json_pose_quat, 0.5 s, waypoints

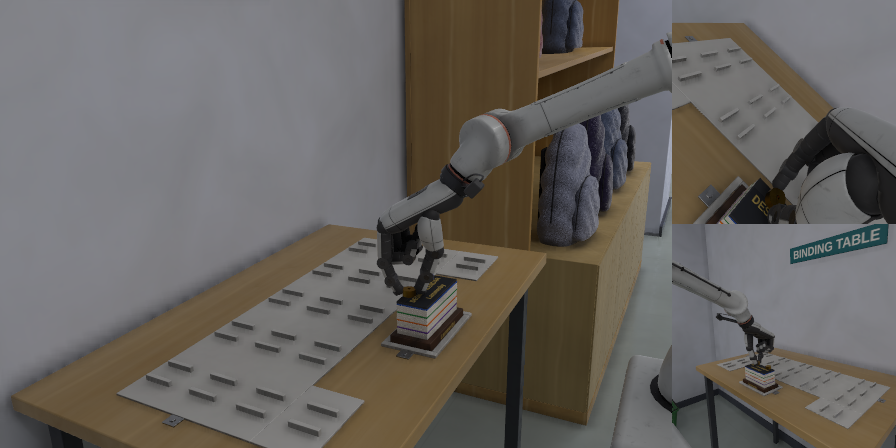R 540 63 100, 0 1 -100, 98 19 0, 5, tips 16 48 177, 26 85 178, 9 63 100, -14 58 89, -30 57 80. Base. Camera 137 1026 542, 47 -83 -30, -88 -48 -5
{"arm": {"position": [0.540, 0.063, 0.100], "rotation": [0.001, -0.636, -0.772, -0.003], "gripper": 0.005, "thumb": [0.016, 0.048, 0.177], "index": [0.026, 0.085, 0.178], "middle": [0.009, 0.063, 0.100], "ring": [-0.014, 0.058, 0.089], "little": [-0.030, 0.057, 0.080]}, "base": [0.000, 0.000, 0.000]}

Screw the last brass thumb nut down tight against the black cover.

{"arm": {"position": [0.540, 0.064, 0.100], "rotation": [0.001, -0.636, -0.771, -0.004], "gripper": 0.014, "thumb": [0.021, 0.042, 0.176], "index": [0.023, 0.091, 0.178], "middle": [0.009, 0.063, 0.099], "ring": [-0.014, 0.058, 0.088], "little": [-0.030, 0.058, 0.079]}}
